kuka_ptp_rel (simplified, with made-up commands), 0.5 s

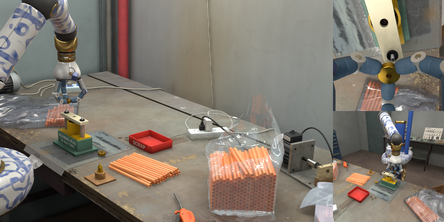R joints -1 38 43 92 -29 62 -85, 488 251 150, 0 0 -100, -73 69 0, 20, tips 0 -18 132, 16 8 131, -16 8 132. Torso joints 479. Base. Camera -387 -1312 718, 61 72 -32, 77 -64 2

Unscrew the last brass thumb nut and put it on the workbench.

PTP_REL {A1 -7.60, A2 0.77, A3 -13.51, A4 -6.03, A5 8.00, A6 -0.42, A7 46.31}
GRIP(5.0)
SET_torso({t1 0.9})
